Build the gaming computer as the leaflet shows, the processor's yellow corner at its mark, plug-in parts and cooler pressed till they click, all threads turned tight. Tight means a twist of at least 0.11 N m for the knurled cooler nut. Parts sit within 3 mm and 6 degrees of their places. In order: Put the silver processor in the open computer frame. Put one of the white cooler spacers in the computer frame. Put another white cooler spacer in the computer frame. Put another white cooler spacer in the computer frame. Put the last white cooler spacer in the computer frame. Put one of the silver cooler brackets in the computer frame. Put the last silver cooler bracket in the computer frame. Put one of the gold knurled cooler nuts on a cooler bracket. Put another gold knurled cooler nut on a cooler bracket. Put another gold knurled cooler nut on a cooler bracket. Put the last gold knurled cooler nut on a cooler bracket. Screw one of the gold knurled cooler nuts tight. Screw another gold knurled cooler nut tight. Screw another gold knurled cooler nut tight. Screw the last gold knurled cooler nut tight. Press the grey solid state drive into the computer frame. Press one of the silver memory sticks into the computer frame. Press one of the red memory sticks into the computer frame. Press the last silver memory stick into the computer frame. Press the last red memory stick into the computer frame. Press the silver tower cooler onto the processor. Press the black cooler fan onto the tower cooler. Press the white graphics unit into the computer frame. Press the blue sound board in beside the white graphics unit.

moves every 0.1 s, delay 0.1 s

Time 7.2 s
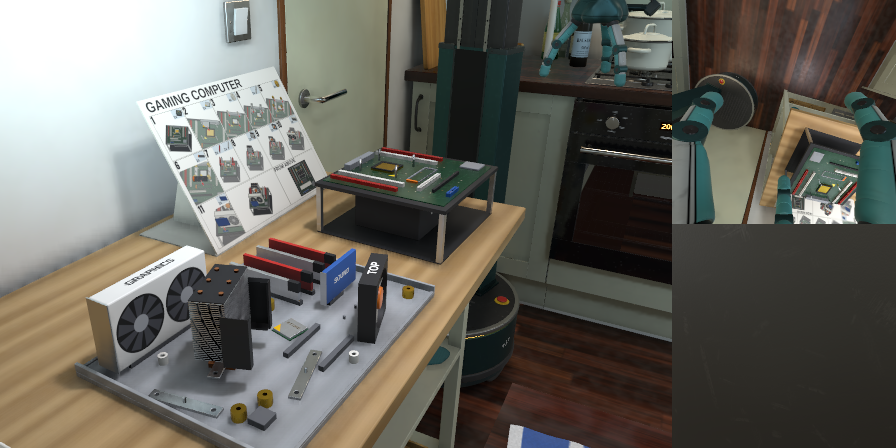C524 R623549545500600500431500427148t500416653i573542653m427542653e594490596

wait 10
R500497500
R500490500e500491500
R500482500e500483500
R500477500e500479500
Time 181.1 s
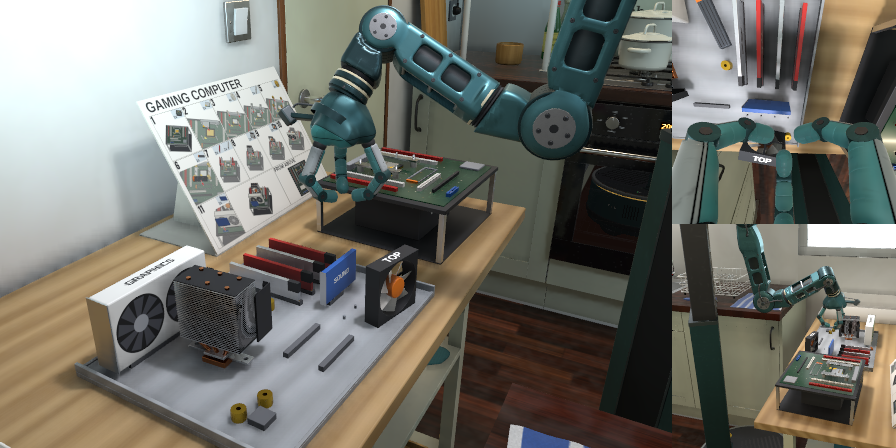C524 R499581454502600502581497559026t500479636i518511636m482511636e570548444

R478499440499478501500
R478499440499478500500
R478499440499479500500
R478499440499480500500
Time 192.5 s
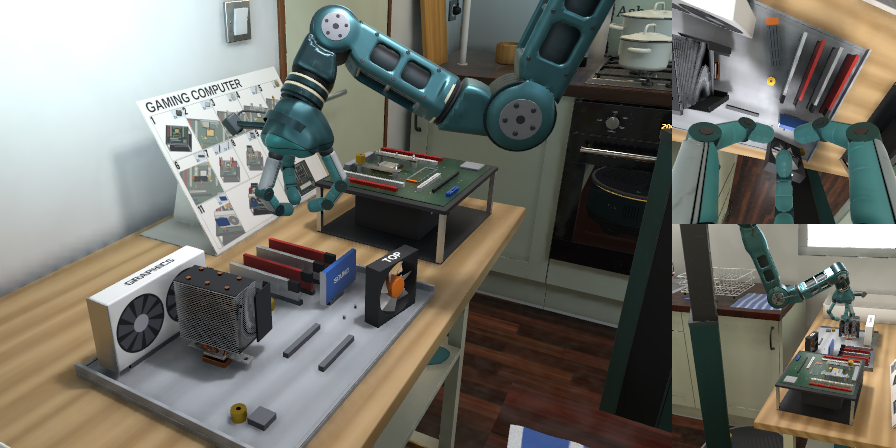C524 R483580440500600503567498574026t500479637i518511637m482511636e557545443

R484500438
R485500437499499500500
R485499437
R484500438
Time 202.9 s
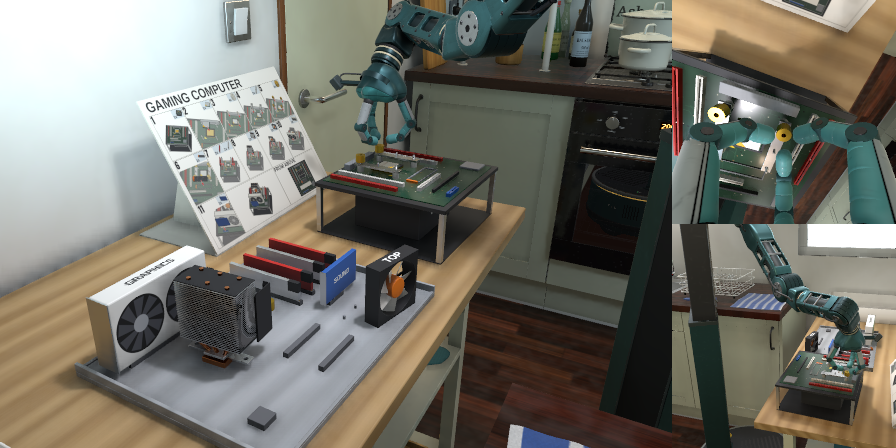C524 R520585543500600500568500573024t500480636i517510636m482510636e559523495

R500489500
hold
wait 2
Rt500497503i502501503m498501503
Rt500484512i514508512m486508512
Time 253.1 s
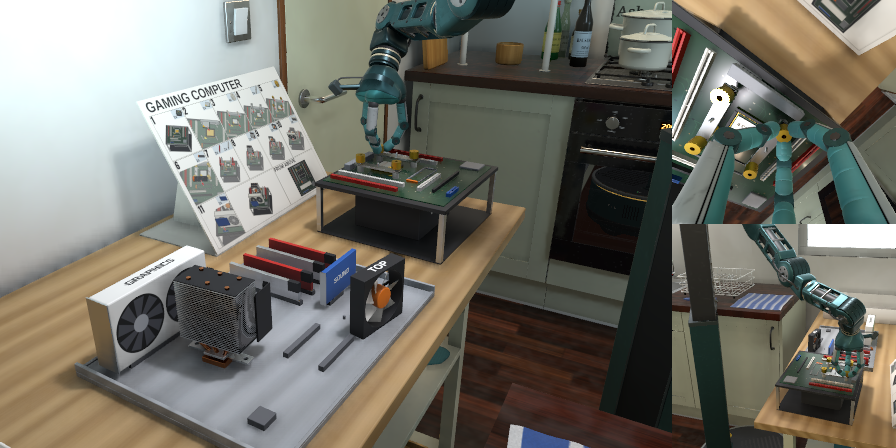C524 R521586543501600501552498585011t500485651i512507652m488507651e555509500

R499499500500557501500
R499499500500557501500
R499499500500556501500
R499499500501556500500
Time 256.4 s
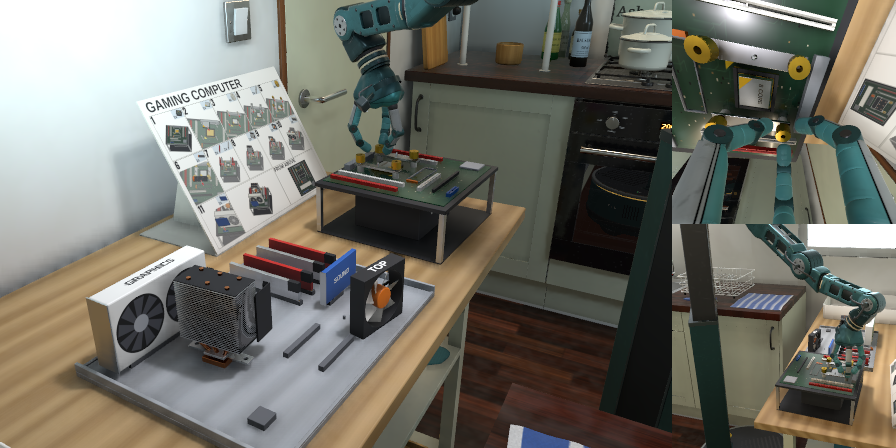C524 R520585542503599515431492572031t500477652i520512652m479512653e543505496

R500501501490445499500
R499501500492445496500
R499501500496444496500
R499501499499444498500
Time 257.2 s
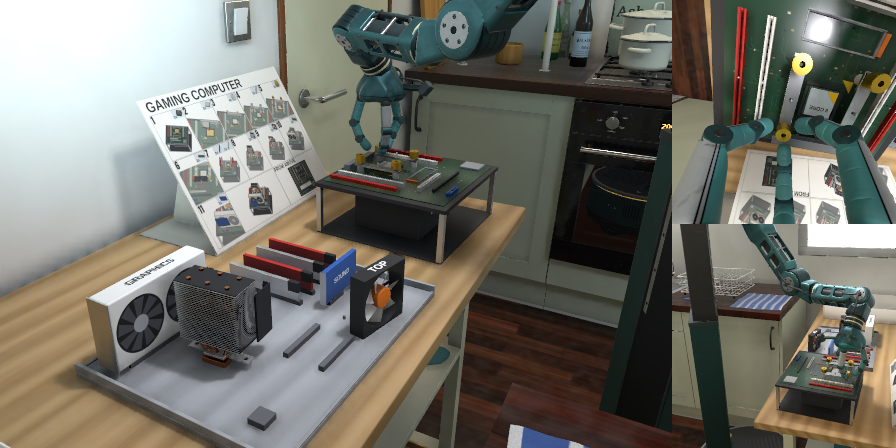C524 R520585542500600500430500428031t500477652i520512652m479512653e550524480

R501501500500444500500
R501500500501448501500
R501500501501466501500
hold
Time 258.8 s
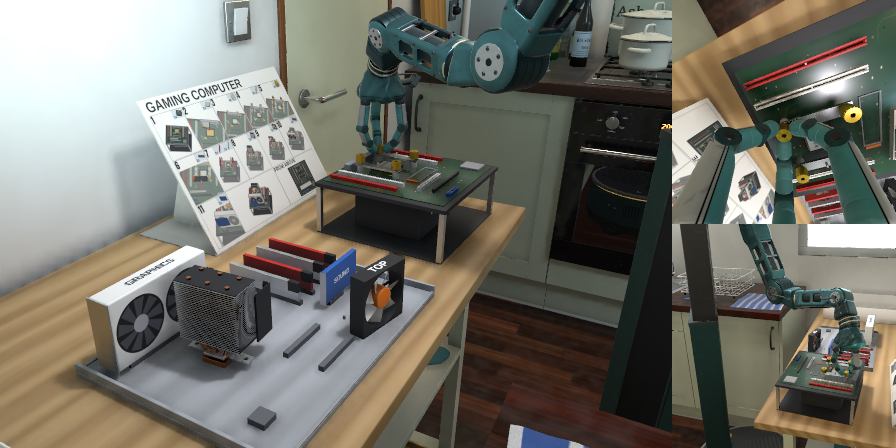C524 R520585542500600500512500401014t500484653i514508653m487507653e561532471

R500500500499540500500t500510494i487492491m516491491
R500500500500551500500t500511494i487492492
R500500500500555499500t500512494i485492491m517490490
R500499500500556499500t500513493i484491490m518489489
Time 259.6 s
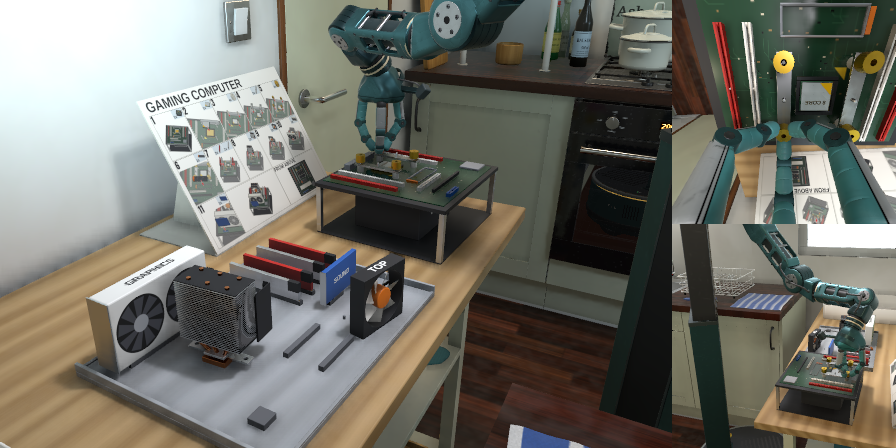C524 R520586543499600500407500463011t500485652i512507652m489507652e546517486

R500499498505556504500
R500498497509555502500
R499498497510555500500
R499498498508555500500
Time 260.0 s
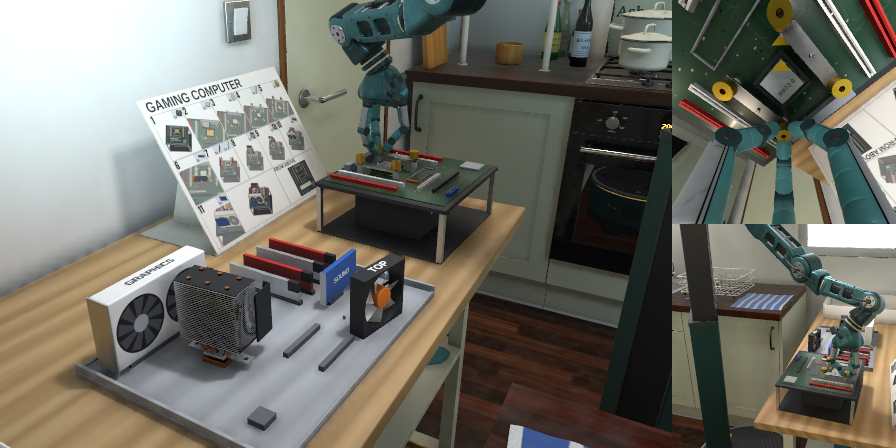C524 R520586543499600509409495541011t500485652i512507652m488507653e543507494

R499498498505556503500
R499498499501556507500
R500499500498555509500
R500499501494554511500
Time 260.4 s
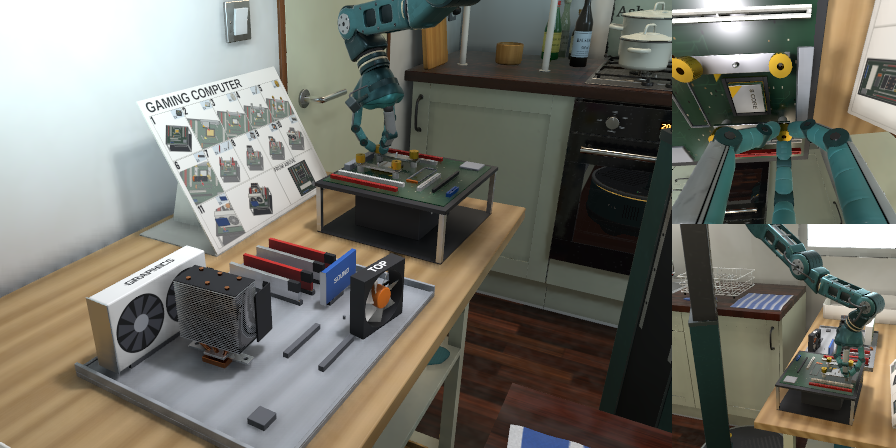C524 R520586542507599514466489594012t500486652i512507652m488507653e545505498

R500499501492554511500
R499500501493555508500
R499500501496556503500
R499499501499556501500
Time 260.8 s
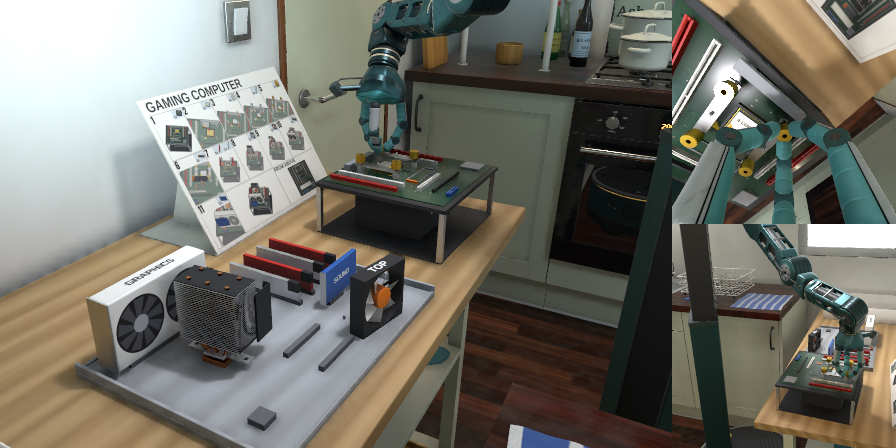C524 R521586542501600502543498590011t500486652i513507652m488507653e555509500

R499499500500557501500
R499500500501557501500
R499500500501557501500
R499499500501556501500
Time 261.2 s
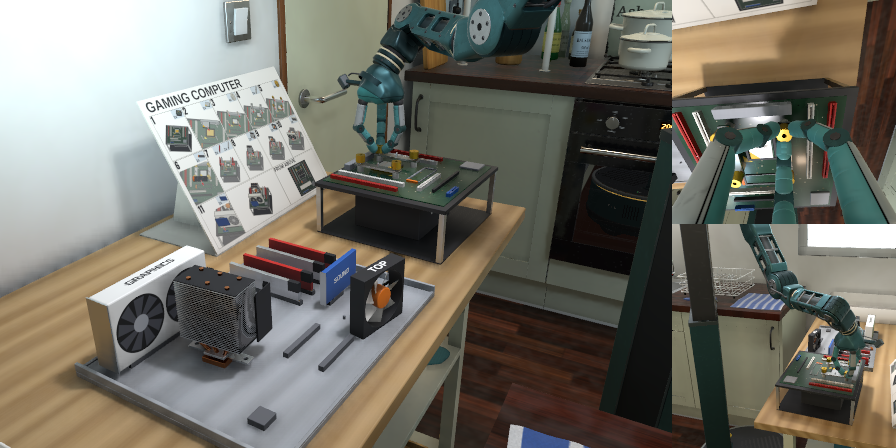C524 R520586542501600499595499530011t500486652i513507652m488507653e563524488

R499499500501556500500
R499500500501556500500
R499499500501552500500
R499499501501533500500i482490488
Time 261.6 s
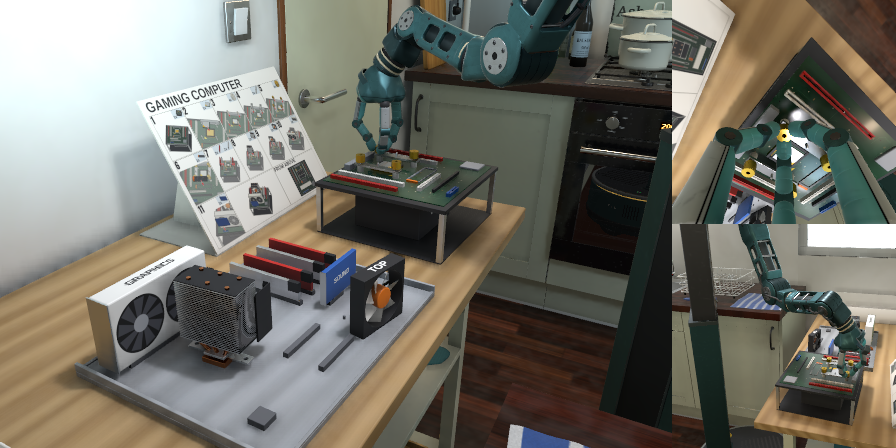C524 R520586542500600499587499452011t500486652i513507652m489507652e566532475

R499499501501513500500
R500499501
hold
Rt500510495i486492492m514491492
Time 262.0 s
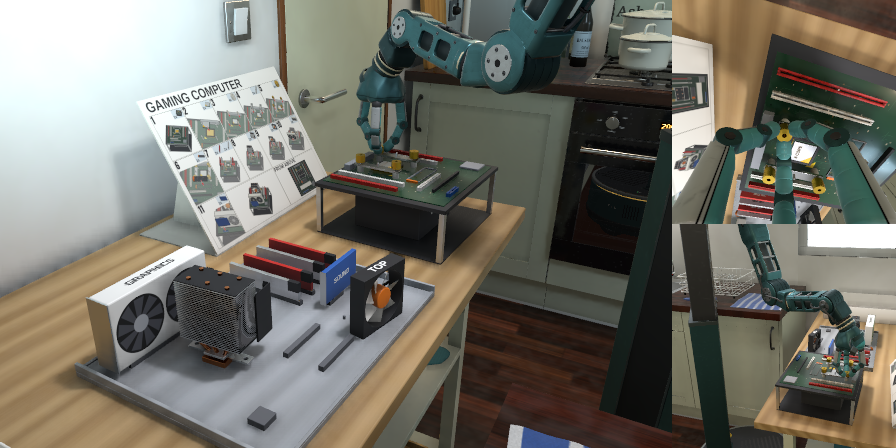C524 R520586542499600500569500428011t500486652i513507652m489507652e565533472

Rt500503499i495497498m505497498
R500499501500499499500t500499500i501500500m499500500
R500499501500495499500t500499500
R500500501500489500500t500498499i501501499m499501499
R501501500500476500500t500498499i501501499m499501499
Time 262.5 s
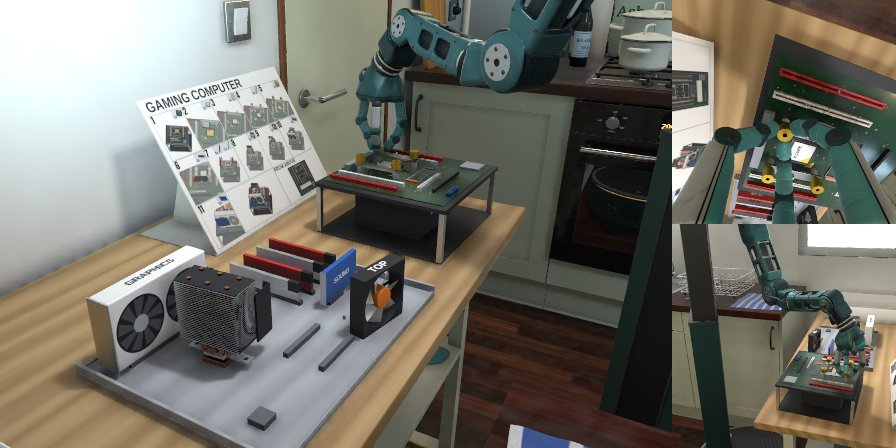C524 R520585542500600500573500431016t500484652i515509653m487508653e565533473

R501501500500463499500t500494500i504502499m494503499
R501501500500453499500t500494501i506504500m492505500
R500500501500447500500t500495501i505503500m494504500
R500500500499444501500
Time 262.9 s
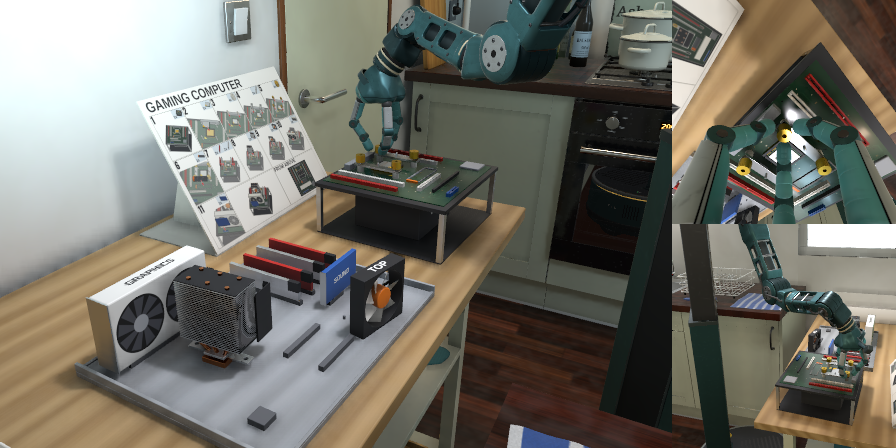C524 R520586542501600500598499480028t500478652i519511652m481511652e566530478

R500500500499443500500
R500500501500443500500t500499500
R500499501500443500500
R500499500501444500500
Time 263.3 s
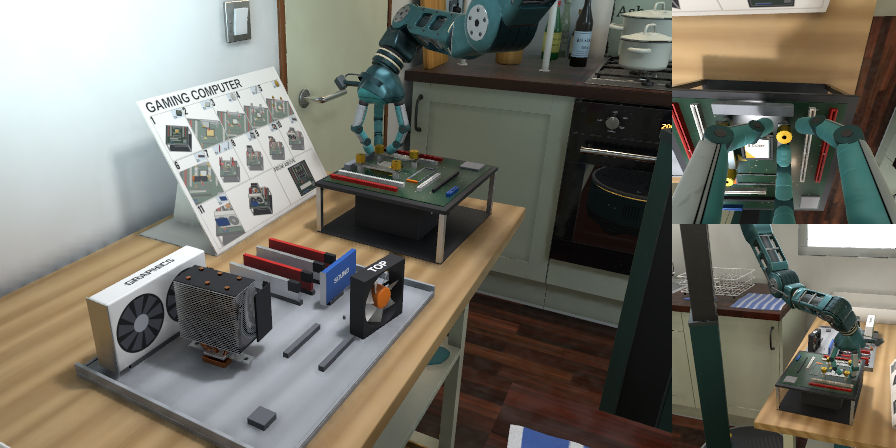C524 R520586543500600501581499558031t500477652i521512652m479512652e562521491

R500499499502444499500
R499499498505444495500
R498498497508446492500
R498499497508446490500
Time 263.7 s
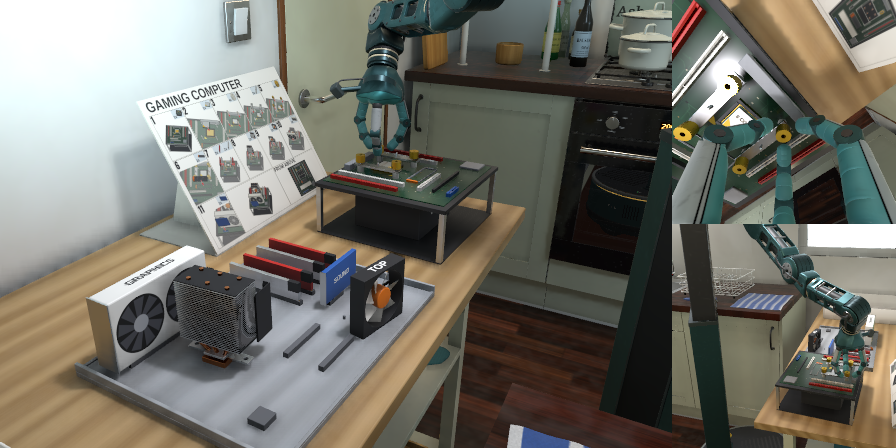C524 R520585542502600507514493599032t500476652i521512652m479512652e553506501

R499499498506446490500
R500499499502445492500
R501500500497445495500
R501501501493445498500
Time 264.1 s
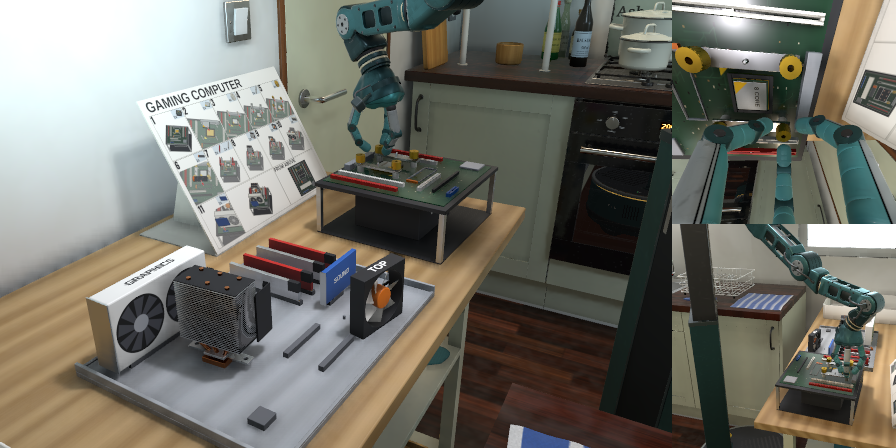C524 R520585542504599515439490579032t500476652i521512652m479512652e544506497

R500501502491445500500
R500501501491444498500
R500501500493444496500
R499500499496444496500
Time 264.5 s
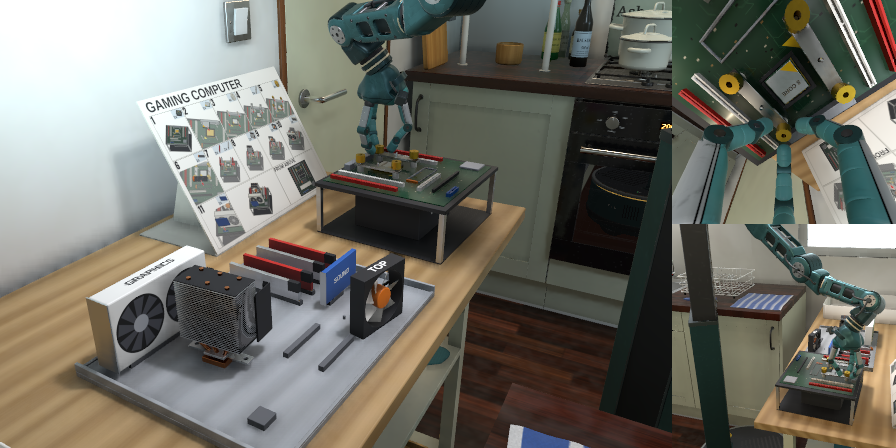C524 R520585543498600503401498511032t500476652i521512652m479512652e543508494

R499501499499444498500
R500500499500444499500
R501500499500444500500
R501500499500444500500
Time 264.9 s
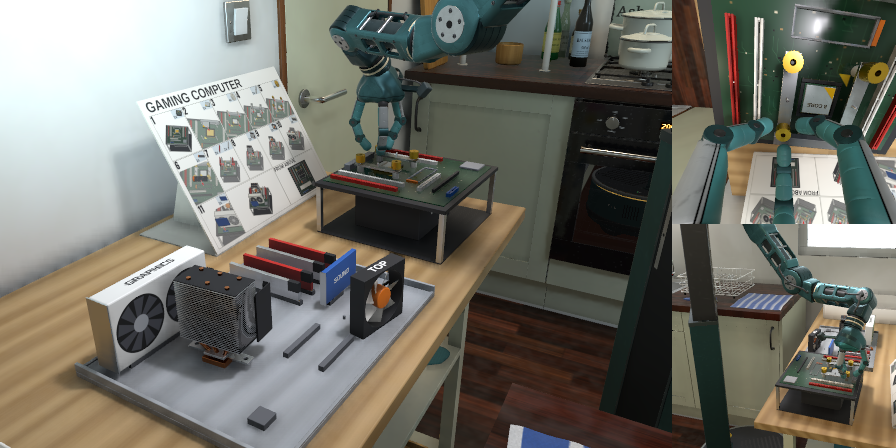C524 R520585543500600500423500436032t500476652i521512652m479512652e548520483

R501501499500444500500
R501501500500444501500
R500500500501447501500
R501499500501466501500
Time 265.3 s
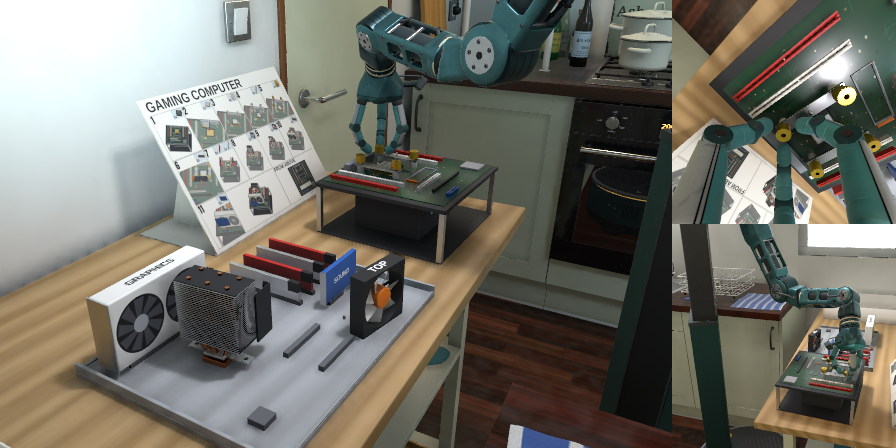C524 R520586542500600499493499400032t500476652i521512652m479512652e558530473

R501500500
hold
R500501500500500500500
hold
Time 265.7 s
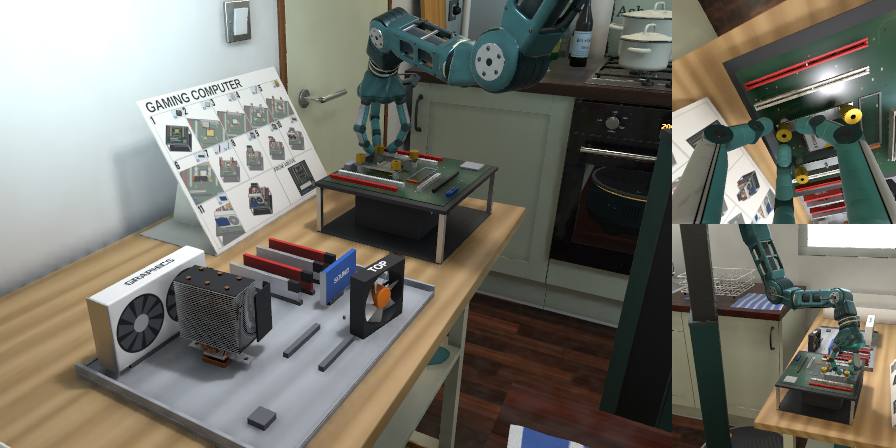C524 R520585542500600500514500401032t500476652i521512652m479512652e561532471

hold
R500500499t500503500i499499500m502499500
Rt500505500i497498500m504498500
R500500500500501500500t500505500
R500500500t500505500i497498500m504498500
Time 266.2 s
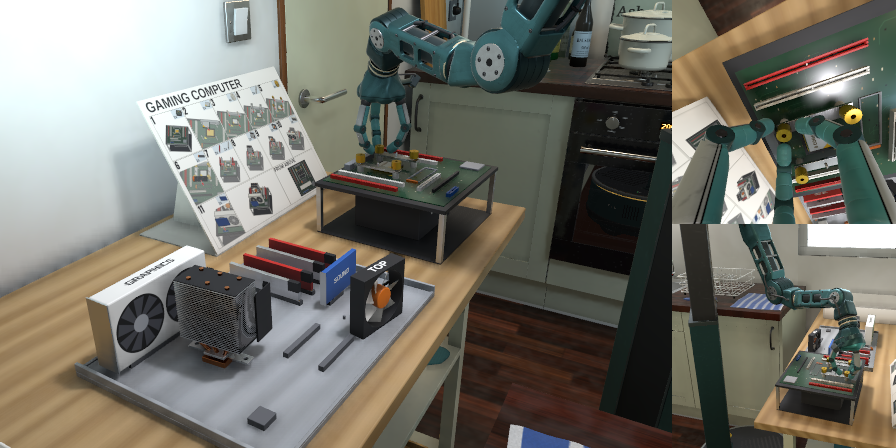C524 R520585542500600500514500401028t500479652i520512652m480511652e561532471

Rt500505500i497498500m504498500
R500500500500501500500t500505500i497498500m504498500
R500500500500502500500t500505500i497498500m504498500
R500500499500506500500t500499500i497498501m504498500
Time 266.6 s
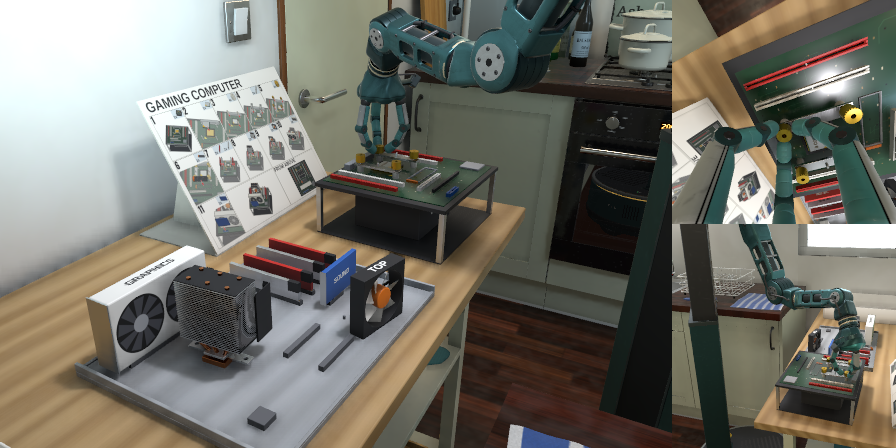C524 R520586543500600500513500401018t500485653i517510652m485509652e561532471

R500500499499523500500i497498501m502499500
R500500499499540500500t500499499i496498500m500500499
R500500500500551499500i495497499
R499500500500555499500t500504498i496498498m504498498
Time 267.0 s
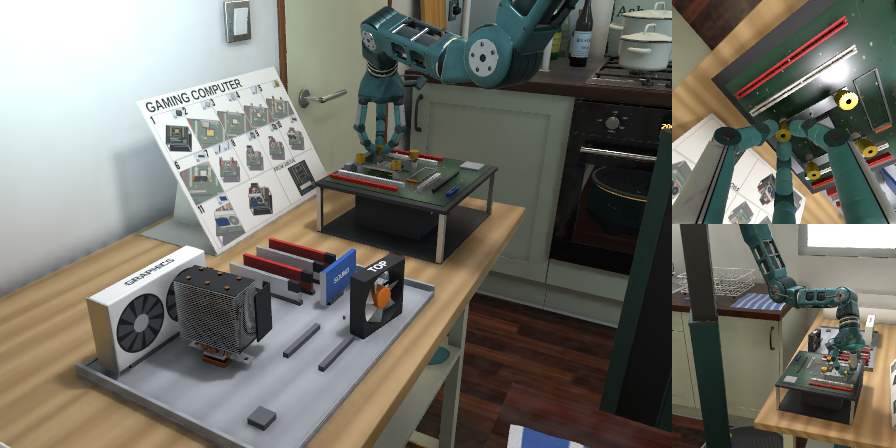C524 R520586542499600499482499402016t500483653i514508653m487508653e558530473

R499500501500557500500t500510496i490494495m511493495
R499499501500556500500t500515493i484491490m518489490
R499499501500556499500t500516492i482489488m519489489
R500499501500557500500
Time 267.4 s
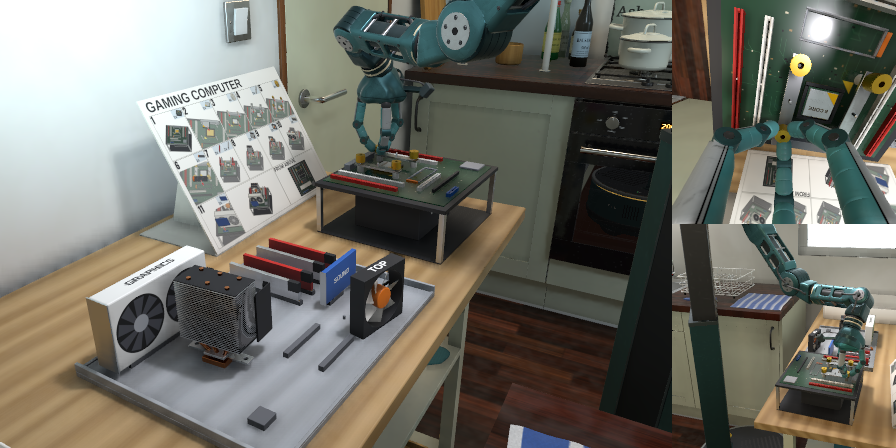C524 R520586542499600500417499445012t500484652i511507652m488507652e548521482

R501498500503557502500t500516492i483490489m517490489
R501498499506556504500m517489489
R501498498508555503500m517489489
R500497498509555501500
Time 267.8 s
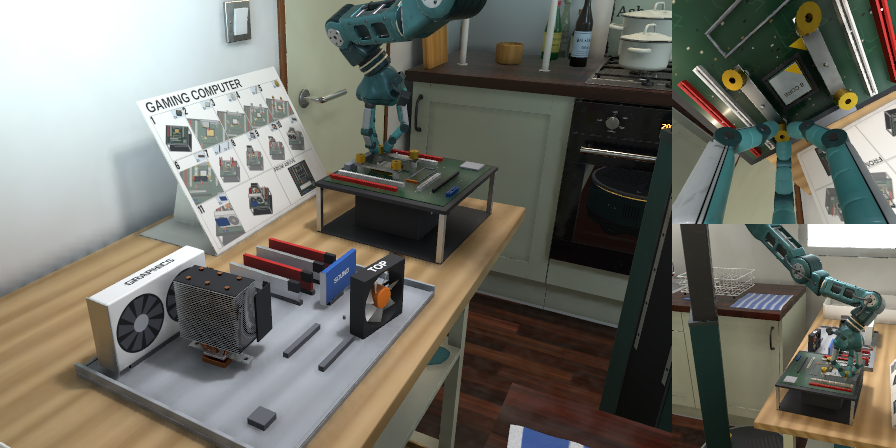C524 R520586542498600506403497522011t500484652i511506652m489507652e543508493

R500497498508556500500
R500498499506556502500m519488487
R500498499501555506500
R501498500498555510500
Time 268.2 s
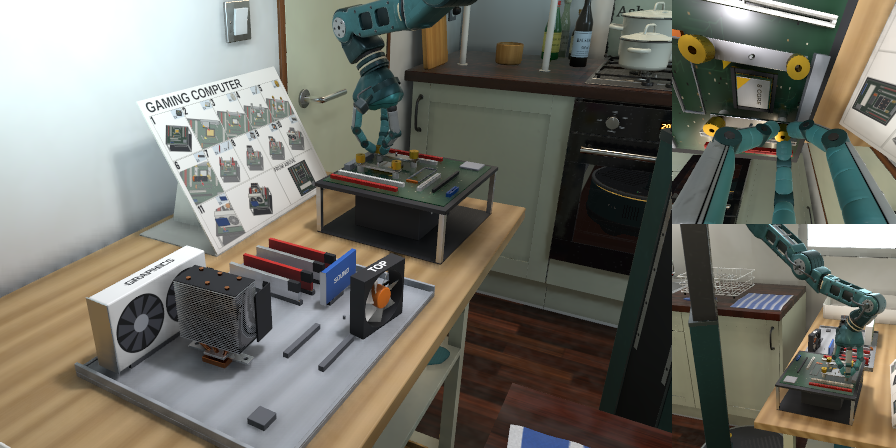C524 R520586543506599516448490585011t500485652i511506652m488507653e543504497

R501498500494554511500
R501499500491554511500
R500499500493555508500m518488488
R500499499496556504500m518488488
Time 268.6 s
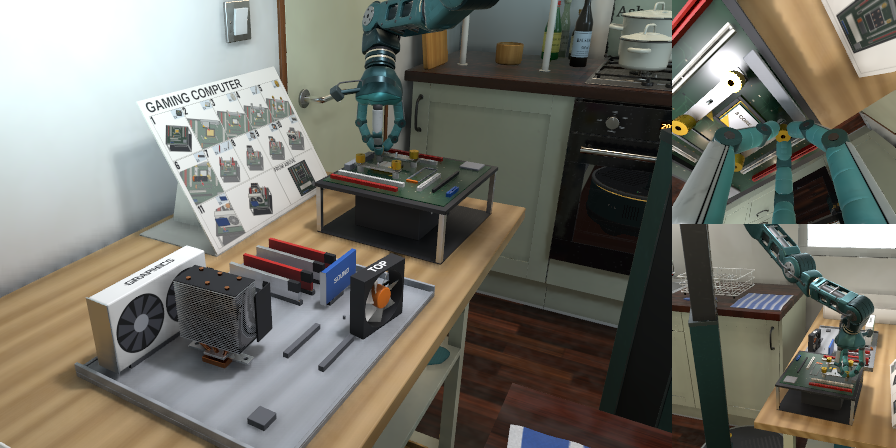C524 R520586543502600505525495597011t500485652i511507652m488507652e552506501

R499499499498557501500m518488488
R499499499500557501500m518488488
R499499499501556501500m518488488
R499499499502557501500m518488488
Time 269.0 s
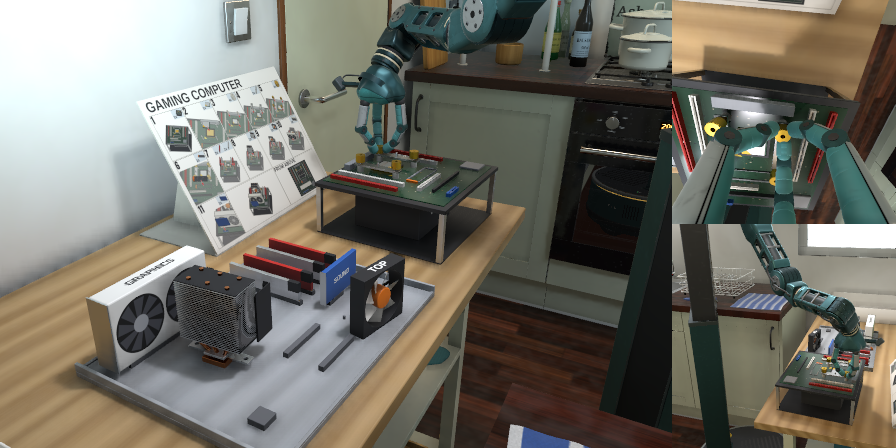C524 R521586543502600499587499549011t500485652i511507652m489507652e561520492

R498499499502557501500m518488488
R498499499502557501500m518488488
R498499499501557501500i483489489m517488488
R498498500502552500500i483489489m517488488
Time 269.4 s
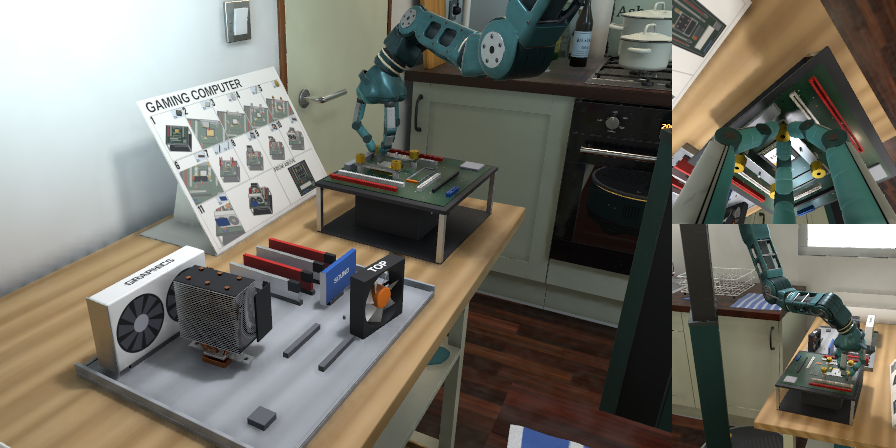C524 R521586542501600499595499470011t500485652i511507652m489506652e566530478

R498498500502533500500i483489489m517488488
R498498500502513501500i483489489m517488488
R498498501m517488488
Ri483489489m517488489
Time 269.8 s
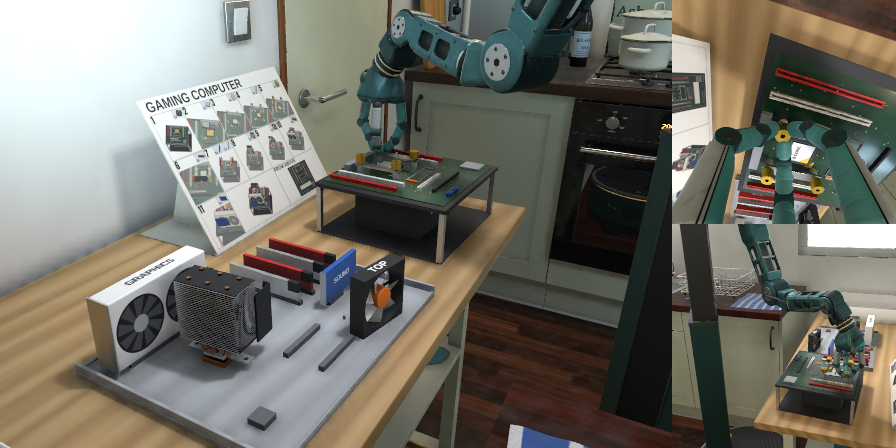C524 R521586542500600499569499428011t500485652i511507652m489506652e565533473

Rt500511495i487492492m513491492
Rt500504499i496497498m505497498
R498498501501498500500t500499500i501500500m499500500
R498498501501495500500t500499500
R498499501501489500500t500498499i501501499m499501499
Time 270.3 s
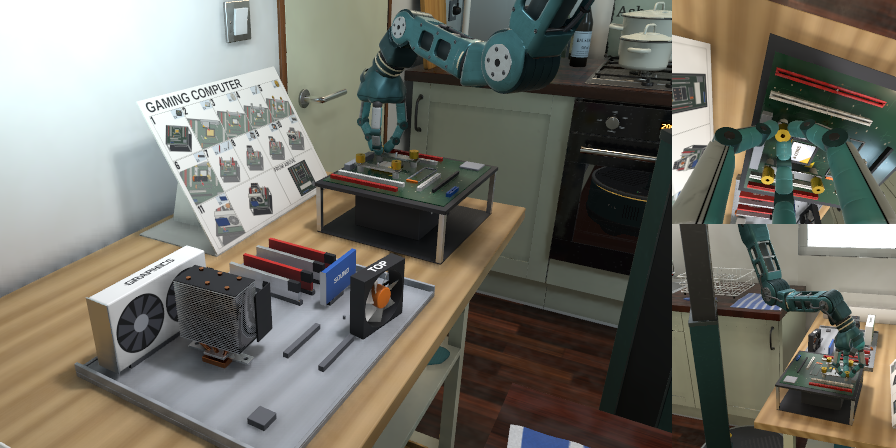C524 R521586542499600499570499428013t500483653i513507653m488507652e565533473

R500500501501476500500t500498499i501500499m498501499
R500500501501463500500t500495500i504503499m494503500
R500500501501452500500t500494500i507504499m493504500
R500500501500447500500m494503501
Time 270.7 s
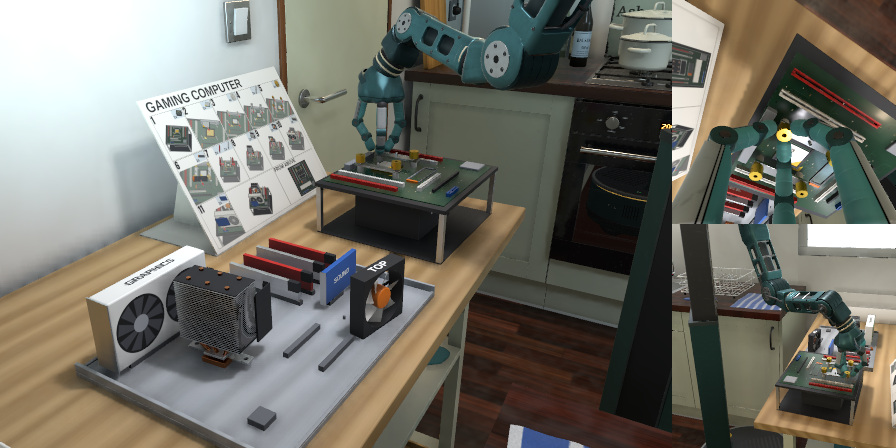C524 R520586542500600500589500454020t500481652i516509653m486508652e566532476

R500500501500444500500t500498500i503502500
R500499501500444500500
R500499501500443500500
R500499501500444500500
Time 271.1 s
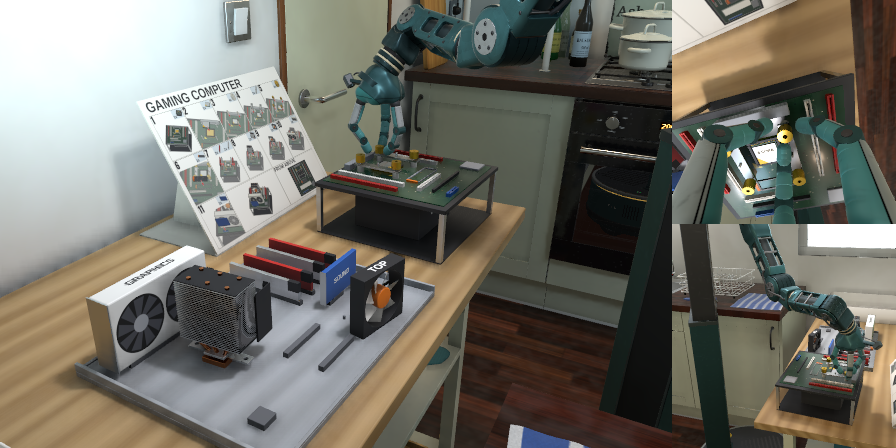C524 R520586542501600500595499531031t500476652i521512652m480511652e563524487

R500499500501444500500
R500499499502444499500
R499499498505445495500
R498499497508445492500
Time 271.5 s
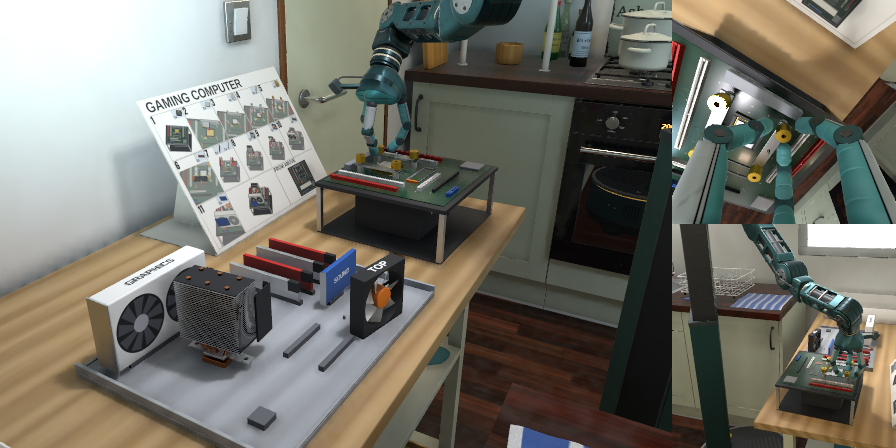C524 R520586543500600503543498590031t500476652i521512652m480512652e555510500

R498499497508446490500
R499499498506446490500
R500499500502445492500
R501500500497445494500
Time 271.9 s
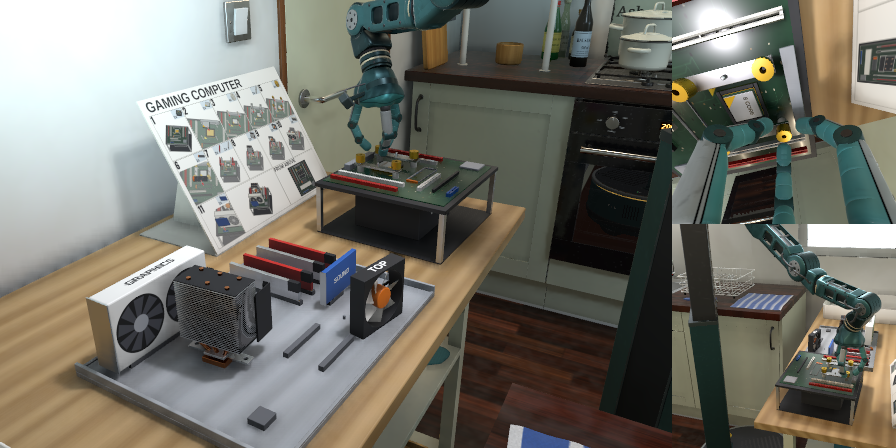C524 R520585542505599515466488593031t500476652i521512652m480512652e546505498

R501501501493444498500
R500501501491444500500
R500501501491445498500
R500501500492445496500
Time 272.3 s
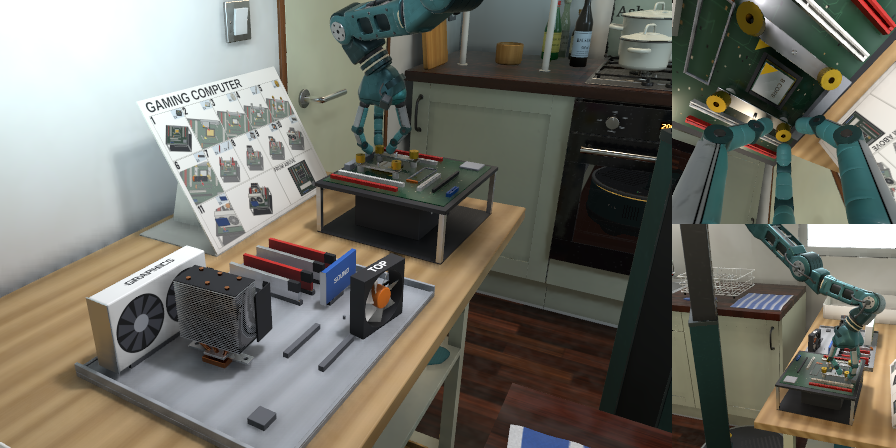C524 R520585543498600508409495540031t500476652i521512652m480512652e543507494

R499500500496444496500
R499501499499444498500
R500500498500443500500
R501500499500443500500
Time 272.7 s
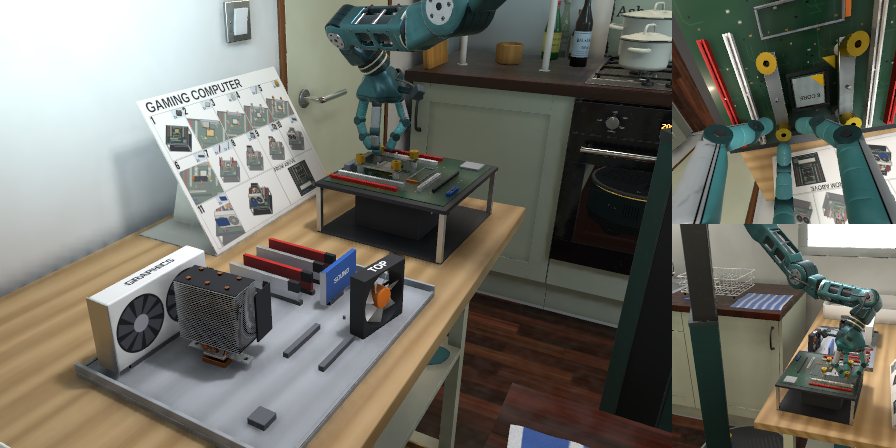C524 R520586543500600500407500462031t500476652i521512652m480512652e545517486

R502500499501443500500
R501501500501444500500
R501501500500444500500
R500500500500448500500
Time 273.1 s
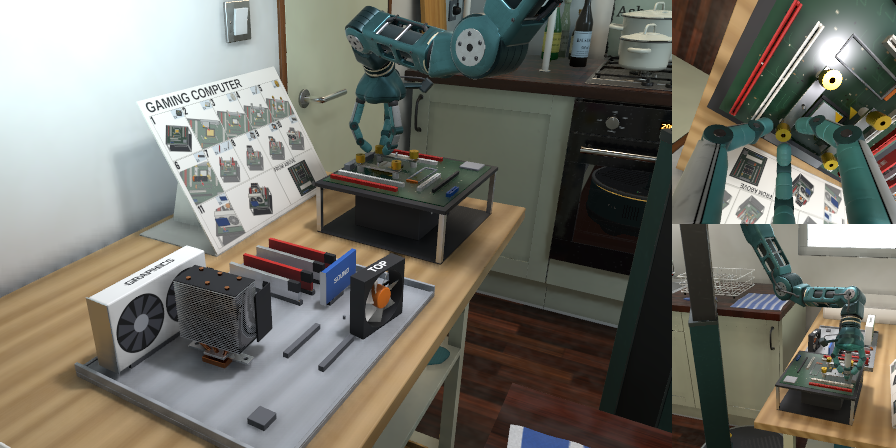C524 R520586542500600500464500407031t500476652i521512652m480512652e555529475

R500500500501466501500
R500500500
hold
hold
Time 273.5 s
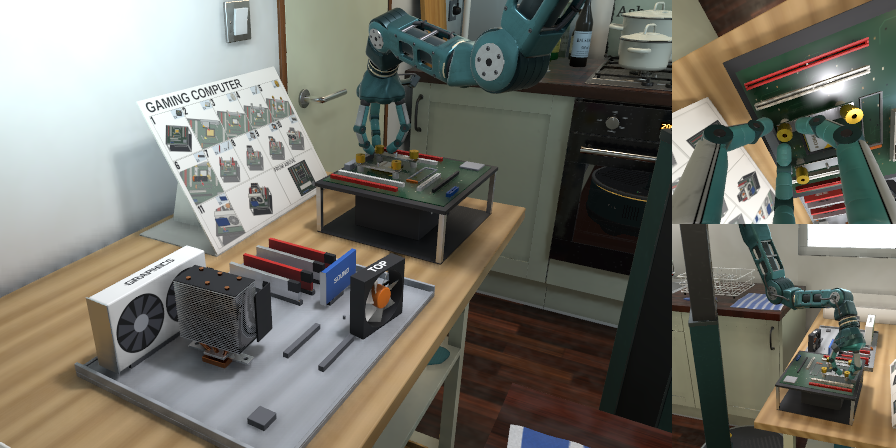C524 R520586543500600501514501401031t500476652i521512652m480512652e561532471

hold
hold
Rt500505500i496498500m504498500
hold
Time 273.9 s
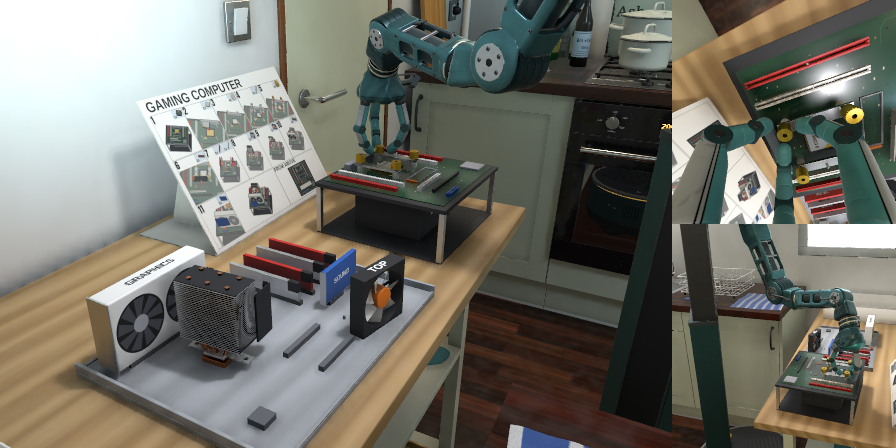C524 R520586543500600500514501401031t500476652i521512652m480512652e561532471

Rt500505500i496498500m504497500
Rt500505500i496498500m505497500
Rt500505500i496498500
R500500500500501500500t500505500i496498500m505497500
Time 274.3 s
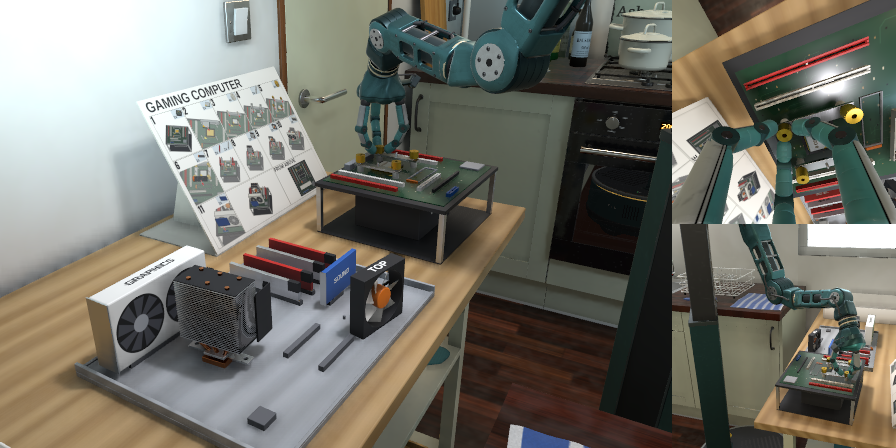C524 R520586542500600500513500401018t500483652i516509652m485508653e561532471

R500500500500502500500t500500499i496498500m505497500
R500500499499507500500t500501499i499499499m501499499
R500500499499523500500t500507497i492496496m508495495
R500500500500540499500t500513494i486492492m514492491
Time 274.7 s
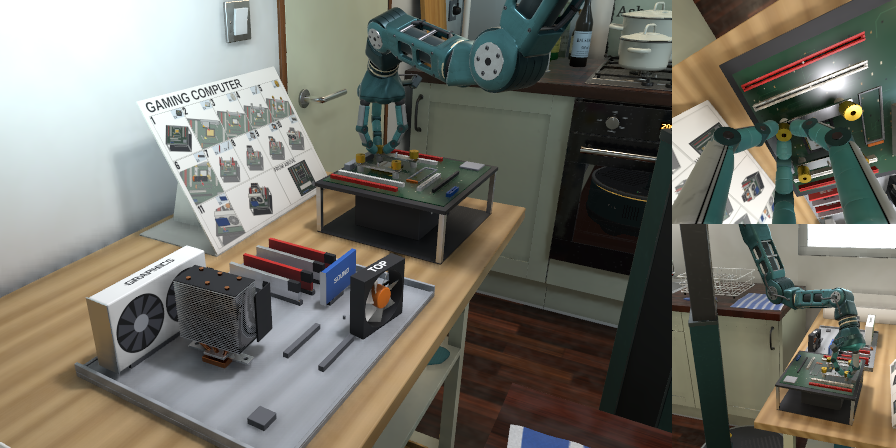C524 R520586542499600500505500400015t500484652i514508652m488507653e561532472

R500500500500551499500t500514494
R500500500500555500500t500514493i487492492m515491491
R500499500500556500500t500516492i485491491m516490489
R500499500500557499500i485490490m517490489
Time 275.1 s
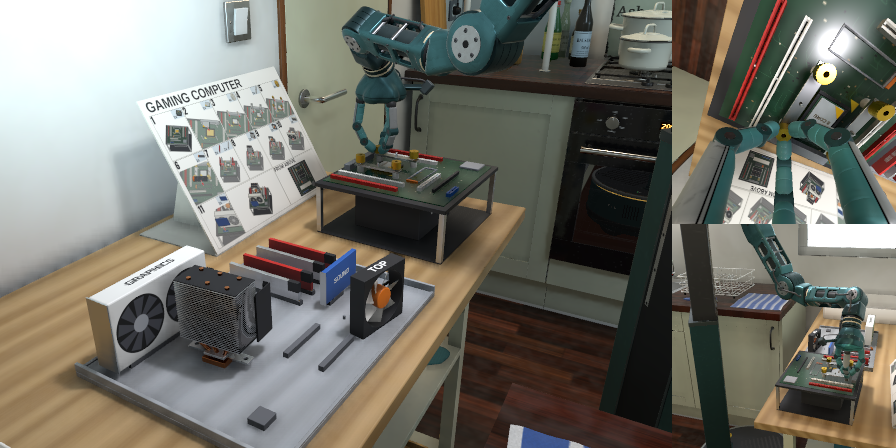C524 R520586542499600500437499422011t500485652i512507651m489506652e553527477

R500499500500557499500m517489489
R500499499500556501500i485490491m516489489
R501499498502556503500
R501498498505556504500
